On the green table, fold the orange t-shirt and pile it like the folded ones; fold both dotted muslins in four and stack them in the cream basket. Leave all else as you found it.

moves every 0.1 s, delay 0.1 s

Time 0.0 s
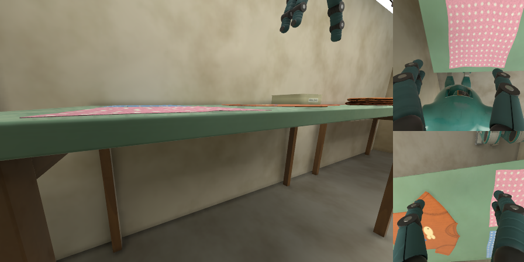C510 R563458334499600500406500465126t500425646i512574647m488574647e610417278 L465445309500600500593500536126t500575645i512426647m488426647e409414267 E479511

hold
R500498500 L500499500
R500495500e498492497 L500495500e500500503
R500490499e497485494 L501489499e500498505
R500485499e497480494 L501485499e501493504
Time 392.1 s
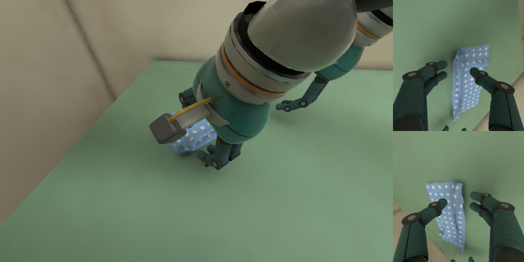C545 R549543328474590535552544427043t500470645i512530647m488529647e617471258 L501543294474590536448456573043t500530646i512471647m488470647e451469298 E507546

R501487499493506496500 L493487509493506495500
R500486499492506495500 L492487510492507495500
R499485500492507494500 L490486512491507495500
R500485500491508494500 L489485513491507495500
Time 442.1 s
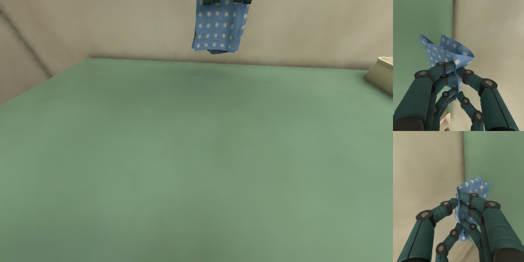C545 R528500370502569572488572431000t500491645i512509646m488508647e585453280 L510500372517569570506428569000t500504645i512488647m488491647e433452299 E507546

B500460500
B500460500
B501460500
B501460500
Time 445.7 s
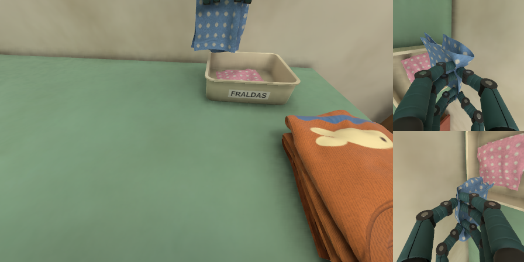C545 R528499370502569572488572431000t500491645i512509646m488508647e586453280 L510499372517569570506428569000t500504645i512488647m488491647e434452299 E507546

B501481500
B500482500
B500483500
B500485500
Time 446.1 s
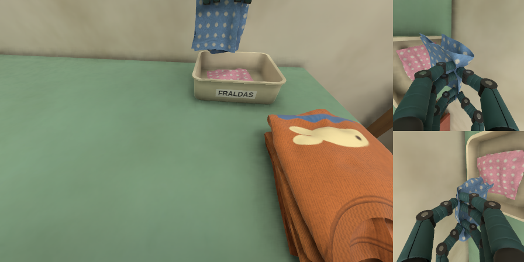C545 R528500370502569572488572431000t500491645i512509646m488508647e585453280 L510500372517569570506428569000t500504645i512488647m488491647e434452299 E507546

B500486499
B500488499
B500489500
B500490501
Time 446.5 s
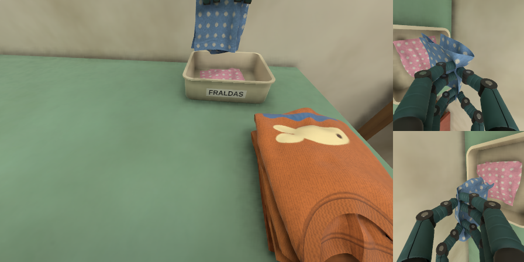C545 R528500370502569572488572431000t500491645i512509646m488508647e584453280 L510500372517569570506428569000t500504645i512488647m488491647e433452299 E507546

B500492500
B501494500
B501495500
B500496500
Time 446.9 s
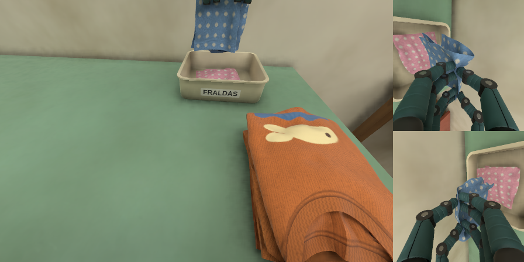C545 R528499370502569572488572431000t500491645i512509646m488508647e584453280 L510499372517569570506428569000t500504645i512488647m488491647e433452299 E507546

hold
hold
hold
hold
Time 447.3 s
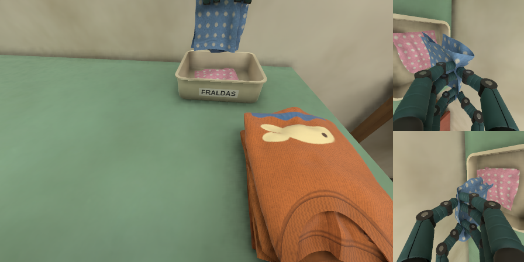C545 R528499370502569572488572431000t500491645i512509646m488508647e584453280 L510499372517569570506428569000t500504645i512488647m488491647e433452299 E507546

hold
hold
hold
hold
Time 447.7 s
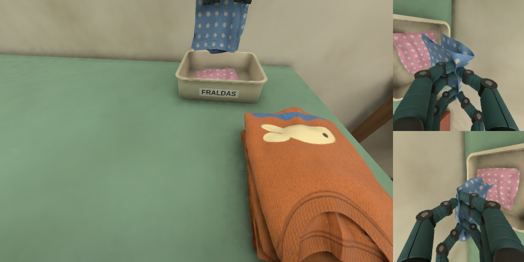C545 R528500370502569572488572431000t500491645i512509646m488508647e584453280 L510500372517569570506428569000t500504645i512488647m488491647e433452299 E507546

hold
hold
hold
hold
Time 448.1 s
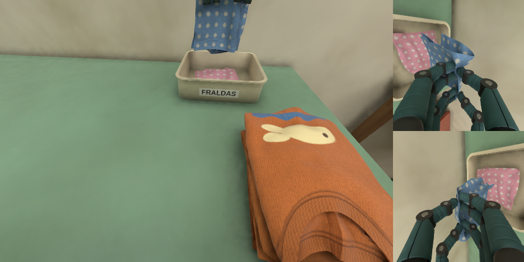C545 R528499370502569572488572431000t500491645i512509646m488508647e584453280 L510500372517569570506428569000t500504645i512488647m488491647e433452299 E507546

hold
hold
hold
hold
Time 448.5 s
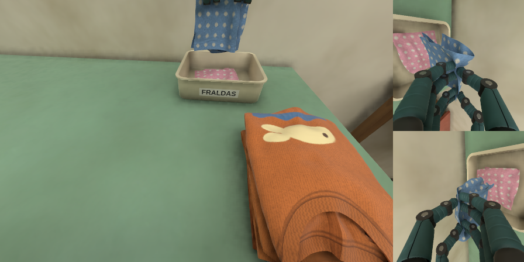C545 R528499370502569572488572431000t500491645i512509646m488508647e585453280 L510500372517569570506428569000t500504645i512488647m488491647e433452299 E507546

hold
hold
hold
hold
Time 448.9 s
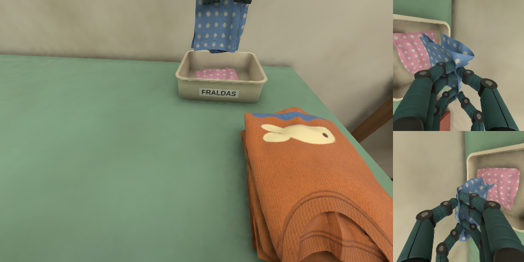C545 R528499370502569572488572431000t500491645i512509646m488508647e585453280 L510500372517569570506428569000t500504645i512488647m488491647e433452299 E507546

R501500502 L501500502
R501500505500499500500 L501500505
R502500507 L501500507
R502501508 L502500508
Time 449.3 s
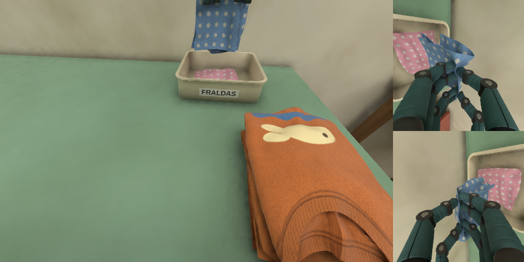C545 R528499372501569572488572431000t500491645i512509646m488508647e584453280 L510499374517569570506428569000t500504645i512488647m488491647e434453299 E507546

R502501510501500500500 L502501510501499500500
R503501512 L502501512
R503501514501500500500 L503502514
R503502515501500500500 L504503514501500500500
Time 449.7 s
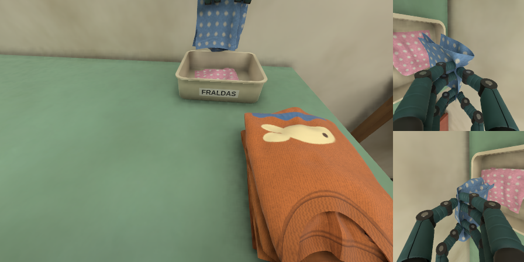C545 R529500377501569573488572432000t500491645i512509646m488508647e581455281 L511500379516569571505428569000t500504645i512488647m488491647e438454299 E507546

R503504515 L503504515
R504504515502500500500 L503504515501500499500
R503504514 L503504515502500499500
R503505513 L503504513502500500500
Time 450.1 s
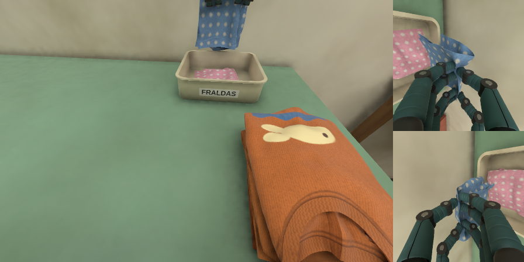C545 R530501383501567574488574433000t500491645i512509646m488508647e579456282 L512502385517568572505427568000t500504645i512488647m488491647e442456299 E507546

R503505512501500500500 L502505512
R502506511502500499500 L502506511501500500500
R502507510502500499500 L502507509502500500500
R502508508502500500500 L501508508
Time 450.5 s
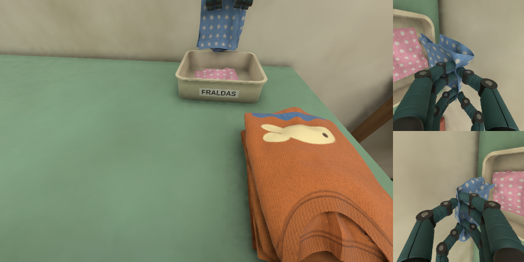C545 R531504388502566575489575434000t500491645i512509646m488508647e575459283 L513504390516566573505426567000t500504645i512488647m488491647e447458299 E507546

R501511507502500500500 L501511508502499499500
R501514507 L501515507502500499500
R501517506501500500500 L500517506502500500500
R500516505502500500500 L500516505
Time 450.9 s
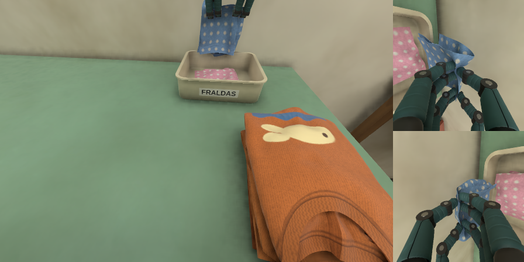C545 R532509391502565576489576436000t500491645i512509646m488508647e572462284 L514509393517564575504424565000t500504645i512488647m488491647e450462299 E507546

R500516502 L501516501
R500515499500500500500 L500515498499500500500
R500513495497500500500 L499513495498500500500
R499512491496500500500 L499513492496500500500
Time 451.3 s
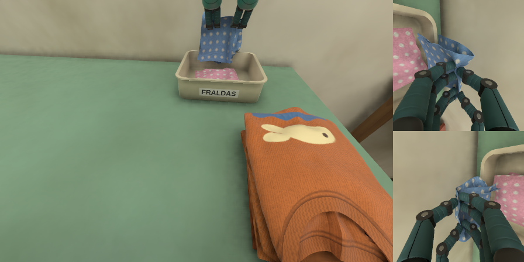C545 R532517391502565576489576436000t500491645i512509646m488508647e570467284 L514517393516565574504424565000t500504645i512488647m488491647e451467298 E507546

R498513489495500501500 L498513490495500501500
R499513488494499501500 L499512488494500501500
R499511489494499501500 L499511488494501501500
R499511489495500501500 L499511489495501501500
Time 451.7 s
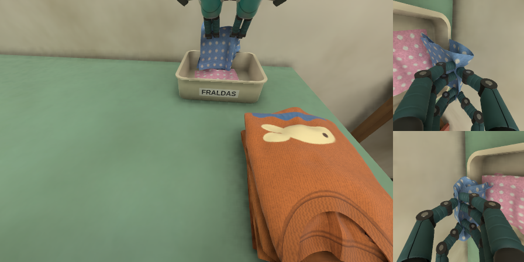C545 R531522386500571571489570430000t500491645i512509646m488508647e572468283 L513522388516571569505430571000t500504645i512488647m488491647e450468298 E507546

R499511489495500500500 L498511489495500501500
R499510488495500500500 L498510489495500500500
R499509488495500501500 L498509488495500500500
R499509489495500501500 L498509488495500501500
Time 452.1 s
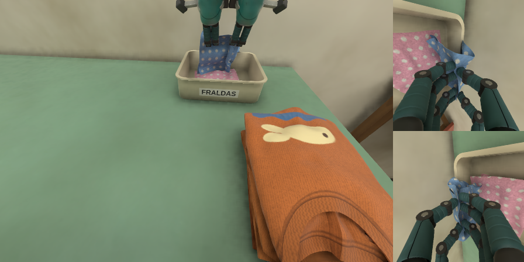C545 R531526381500575566488566425000t500491645i512509646m488508647e574469283 L513526384516575564506435575000t500504645i512488647m488491647e448469298 E507546

R500506493496500500500 L499506493
hold
L500500500499500500500
hold
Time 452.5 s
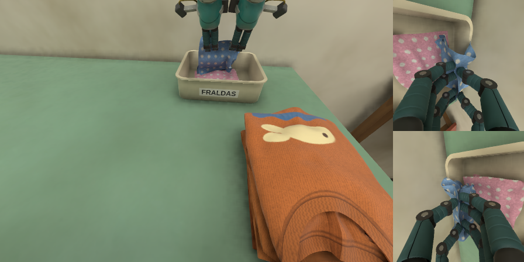C545 R531528379499578563488562422000t500491645i512509646m488508647e574469283 L512529381515578561506438578000t500504645i512488647m488491647e447469299 E507546

hold
R500500500
hold
hold
R500496500 L500496500
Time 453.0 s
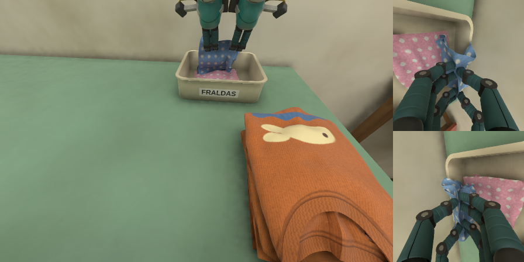C545 R531528379500578563488562422000t500491645i512509646m488508647e574469283 L512528381515578561506438578000t500504645i512488647m488491647e447469299 E507546

R500491500 L500492500
R500486500 L500487500
R500484499 L499484499
R500481498499500500500 L499480498499500500500
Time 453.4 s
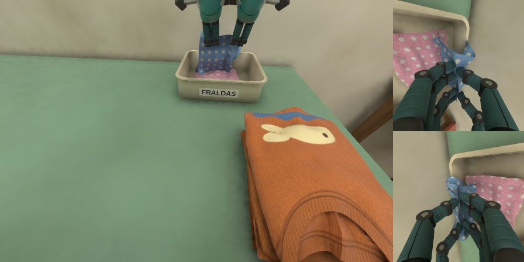C545 R531524379500578563488562423000t500491645i512509646m488508647e575468283 L512524381515578561506438578000t500504645i512488647m488491647e447467299 E507546

R500478498 L499477498
R500476497498500500500 L500476497498500500500
R499476495 L499477496498500501500
R499479494498500501500e504484499 L499479495498500501500
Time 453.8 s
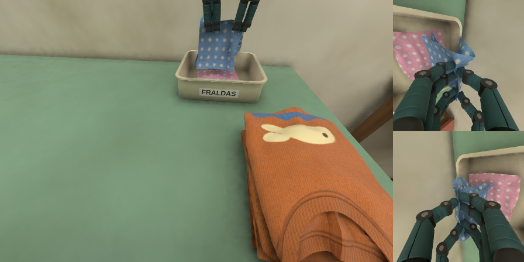C545 R530513377499579561488561421000t500491645i512509646m488508647e577461283 L512513379515579559507440579000t500504645i512488647m488491647e445461299 E507546

R500482494497500501500 L499482493498500500500
R500484493497500500500 L499484493497500500500
R499487491497500500500 L498487491496500501500
R499488486496500500500 L498489486496500501500
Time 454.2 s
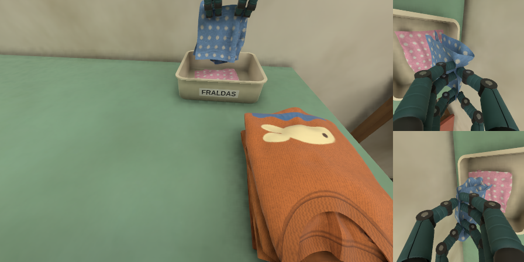C545 R530506374499582558488557419000t500491645i512509646m488508647e578456282 L512506376514582555507443582000t500504645i512488647m488491647e443456299 E507546

R499489482495500501500 L498489482495500501500
R497490478494500501500 L497490478494501501500e490487500
R497492475493500501500 L497492475493501501500
R497494474493499501500 L496494474493500501500
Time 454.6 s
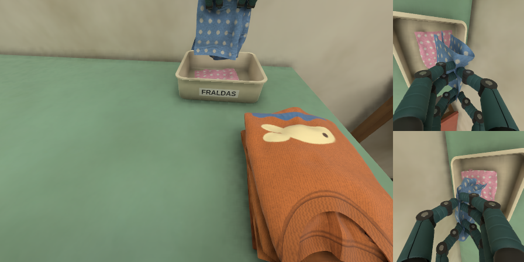C545 R529502366498586552488551415000t500491645i512509646m488508647e581453281 L511502368514586549508449586000t500504645i512488647m488491647e440453299 E507546

R498495474493499501500 L497494475493500501500
R497498475493500500500 L497497475493500501500
R497499476493500500500 L497500475493500501500
R497500475493500501500 L496501475493500501500
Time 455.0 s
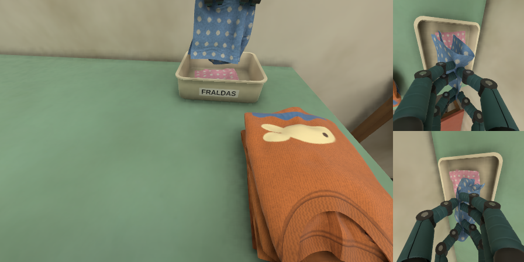C545 R527501353497591542488541410000t500491645i512509646m488508647e586450279 L509501355513591540509459591000t500504645i512488647m488491647e435449299 E507546

R497501473492500501500 L496501473493501501500
R498502473492500501500 L496501473492501501500
R497502473493500501500 L496502473492500501500
R497502474493500501500 L497503475493500501500
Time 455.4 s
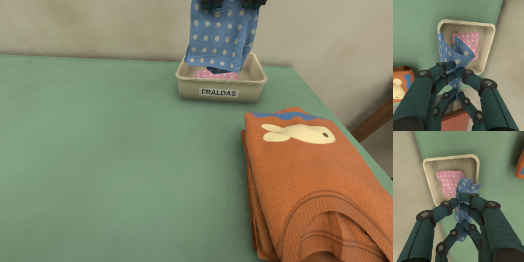C545 R526501342495594533488532406000t500491645i512509646m488508647e588449278 L508501345512594530510468594000t500504645i512488647m488491647e432449299 E507546

R498503477493499501500 L497503477494500501500
R498504480494499500500 L497503480494500501500
R498504483495500500500 L498504483495500500500
R499507487 L498507487497500500500
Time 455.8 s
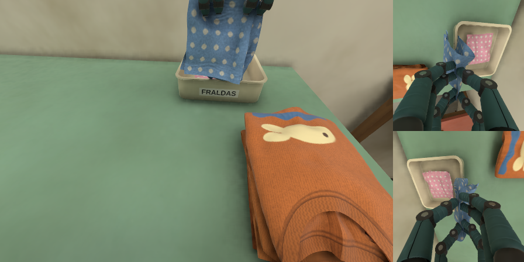C545 R525502332494597524488523404000t500491645i512509646m488508647e591449277 L507503335511597522510477597000t500504645i512488647m488491647e430449298 E507546

R499510490498500500500 L498510490498500500500
R500515492498500500500 L499515492498500500500
R500519494 L499519494
R500520496 L500520496
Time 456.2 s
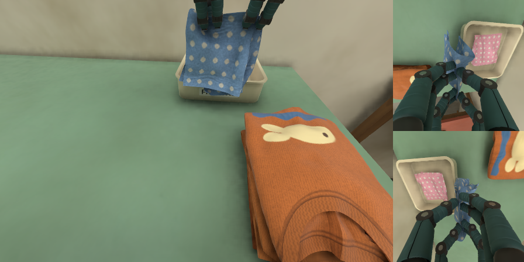C545 R525509328494598521488520403000t500491645i512509646m488508647e592453277 L506509330511598519510480597000t500504645i512488647m488491647e428452299 E507546

R500517498 L499517498
R500514499499500501500 L499514499
R500510500 L500510500
R500505500500500500500 L500505500
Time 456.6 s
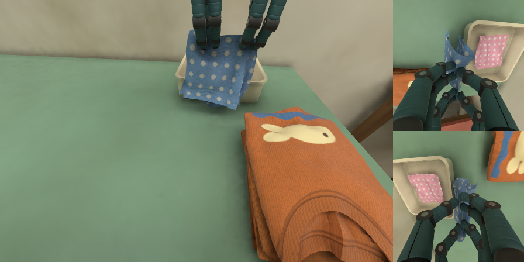C545 R524515327494598520488519403000t500491645i512509646m488508647e593455277 L506515329511598519510480597000t500504645i512488647m488491647e428455299 E507546

L500502500499500501500
hold
hold
hold
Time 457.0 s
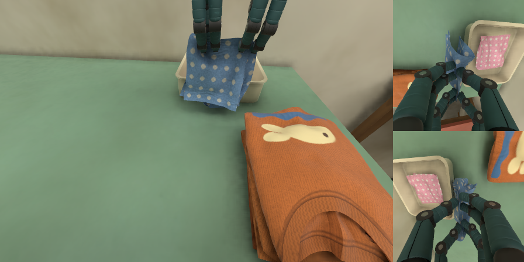C545 R524516327494598521488520403000t500491645i512509646m488508647e593456277 L506516329510598518510481598000t500504645i512488647m488491647e429456299 E507546

hold
hold
hold
hold
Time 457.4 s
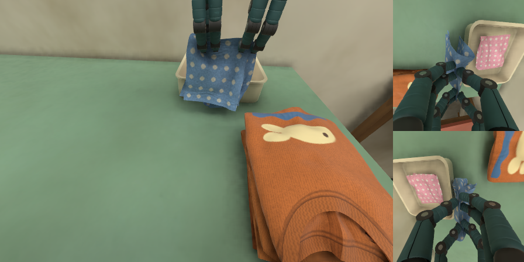C545 R524516327494598521488520403000t500491645i512509646m488508647e593456277 L506516329510598518511481598000t500504645i512488647m488491647e429456299 E507546

hold
hold
hold
hold
hold
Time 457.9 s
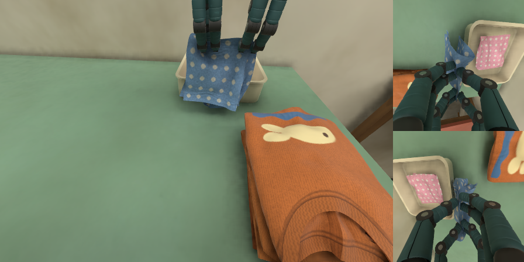C545 R524516327494598521488520403000t500491645i512509646m488508647e593456277 L506516329510598518510481598000t500504645i512488647m488491647e429456299 E507546

hold
R501501503 L500500502
R501501505 L500501505
R501502507 L501502507
R502503509 L501503509
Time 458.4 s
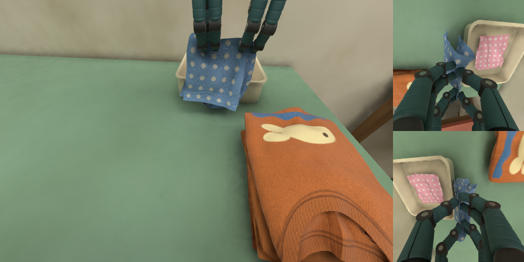C545 R525516329494598520488520403000t500491645i512509646m488508647e592457277 L506516331510598518511481598000t500504645i512488647m488491647e429456299 E507546

R502504512 L501504512
R502505514 L502505514501500500500
R503505516501500500500 L502506516
R503506517 L502506517
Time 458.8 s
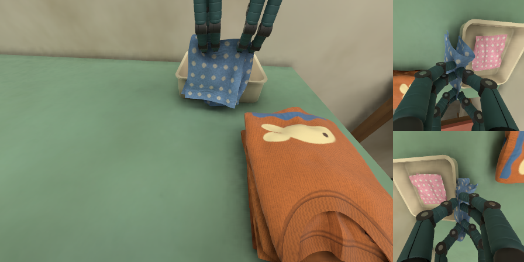C545 R525517333494598520488519403000t500491645i512509646m488508647e590458278 L507517335510598519510480597000t500504645i512488647m488491647e431457299 E507546

R502506517501500500500 L502506517501500499500
R502507517 L502507516
R502507516501500500500 L502507516501500500500
R503507516502500499500 L502508516502500500500
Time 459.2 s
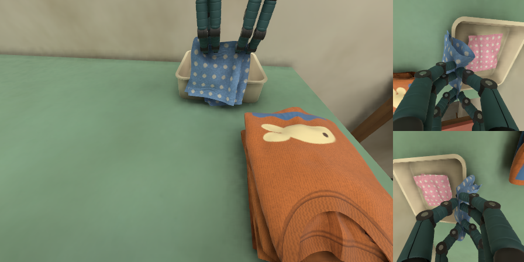C545 R526520341494598521488520403000t500491645i512509646m488508647e587460280 L508520343511597519510479597000t500504645i512488647m488491647e434459299 E507546

R503508516 L502508516
R502509516502500500500 L502509516502500500500
R502509515503500500500 L502510515503500500500
R502510515504500500500 L502510515504500499500
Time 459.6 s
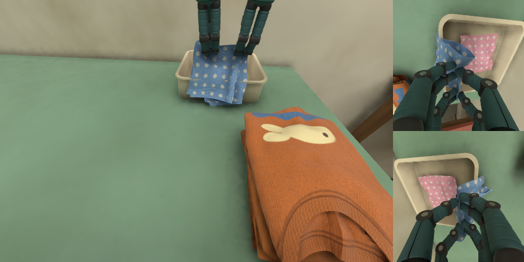C545 R527524348494597523488523403000t500491645i512509646m488508647e583462281 L509524350511597521510477597000t500504645i512488647m488491647e439462300 E507546

R503511515504500500500 L502510515504500499500
R502511514504500499500 L502510515504500500500
R502510514504500499500 L502511514504500500500
R502510515505500500500 L502511514504500499500
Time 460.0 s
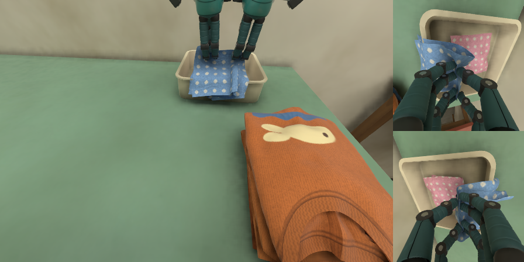C545 R528529354495596528488528405000t500491645i512509646m488508647e581465282 L510528357512596527510472596000t500504645i512488647m488491647e442464299 E507546

R502510515505500500500 L502510515504500499500
R502510515505501499500 L502510515505500499500
R502510515505501499500 L502510515506499499500
R502511514505500499500 L501510514506499499500
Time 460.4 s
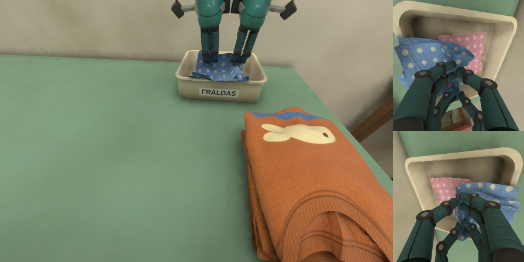C545 R529533361496594535488534407000t500491645i512509646m488508647e578468282 L511533363513594533510466594000t500504645i512488647m488491647e445468299 E507546

R502510514506500500500 L502510514506500500500
R501510515507500500500 L502510515506500500500
R502510515507500499500 L502510515506500499500
R502509515507500499500 L502510515507500499500
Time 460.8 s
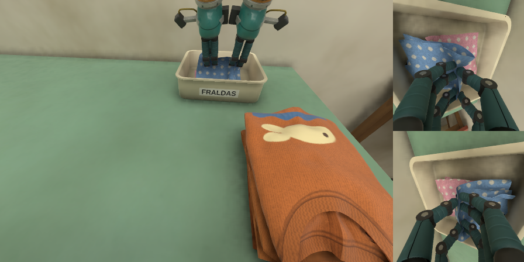C545 R530537368496590543488542410000t500491645i512509646m488508647e575471282 L512537370513590541509458590000t500504645i512488647m488491647e448471298 E507546

R501509515507500499500 L502510515507500499500
R502509515507501499500 L502509515507499499500
R502508514507501500500 L501508514507499499500
R501507513507500500500 L502507513507500499500
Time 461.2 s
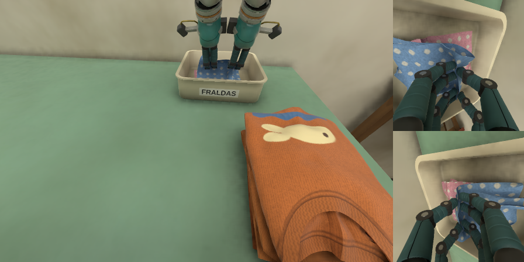C545 R531542375498585553488552416000t500491645i512509646m488508647e571476283 L512542377514585551508448585000t500504645i512488647m488491647e453475297 E507546

R501506511506500499500 L501506511507500499500
R501505509505500499500 L501505509506500499500
R501504507504500500500 L501504507504500499500
R501503506504500500500 L501503505503500500500
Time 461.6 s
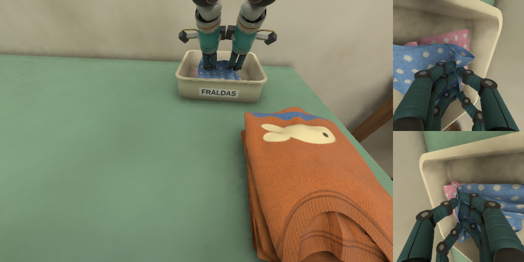C545 R531544379499581559488559420000t500491645i512509646m488508647e569478282 L513544382515580558507441580000t500504645i512488647m488491647e454477296 E507546

L500501503
hold
hold
hold
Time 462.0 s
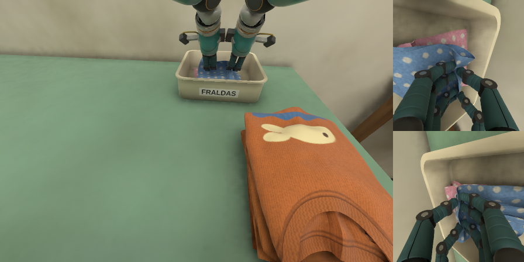C545 R531545381499579562488561422000t500491645i512509646m488508647e568479282 L513545383515579560507439579000t500505645i512488647m488491647e455478296 E507546

Rt500516492m500485493 Lt500484491i500513494
Rt500510495i500494497m500491495 Lt500491494i500508496m500510495
Rt500498499i500503499m500503498 Lt500505499i500500499m500498498
Rt500489500i500510500m500511499 Lt500515500i500494500m500490499
Rt500487501i500511501m500512500 Lt500516501i500492501m500488500
hold
Rt500496501i500504501m500504501 Lm500496500
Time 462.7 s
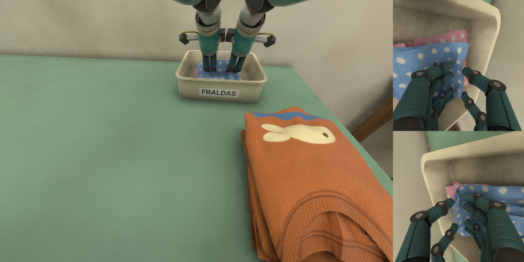C545 R531545381499579562488561422022t500480645i512519646m488519646e568478282 L513545383515579560507439579021t500520645i512482647m488481646e455478296 E507546

Ri500501500m500501500 Lt500501500i500499500
hold
R500500501 L500500501
hold
R500499501 L501499501
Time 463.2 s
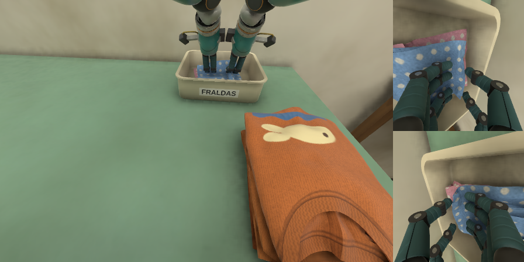C545 R531545381499579562488561422023t500479646i512519646m488520646e568479282 L513545383515579560507439579023t500521645i512481647m488480646e455478296 E507546

R500499501
R500498502 L500498502501500499500
R500498503501500500500 L500498503
R500497503 L500498503501499500500
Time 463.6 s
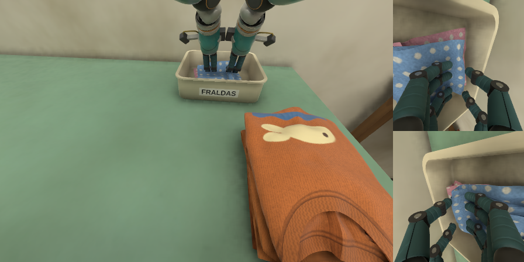C545 R531544382499578562488562422023t500479646i512519646m488520646e567478282 L513544384516578560507438578023t500521645i512481647m488480646e456478296 E507546

R501498502501500499500 L501498503
R501497503 L500497503501500500500
R501497504502500500500 L500496504502500500500
R500496505503500500500 L500496505503500500500
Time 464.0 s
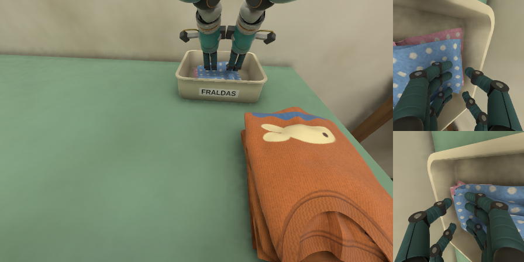C545 R531543384499577564489563423023t500479646i512519646m488520646e566478283 L513543386515577562506437577023t500521645i512481647m488480646e457478296 E507546

R501497505503500500500 L501496505503500499500
R501495506503500500500 L501496506504500499500
R501494506504501499500 L501495506504500500500
R500494505 L501494505503500500500
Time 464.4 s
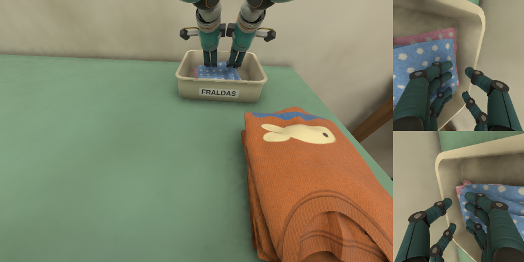C545 R532540386500574568489567427023t500479646i512519646m488520646e566478283 L514541388516574566506433574023t500521645i512481647m488480646e457478295 E507546

R500494503502500500500 L500493504
R500491501 L499491501
R500489500500500500500 L499489500
R500486499498500500500 L498487499499500500500
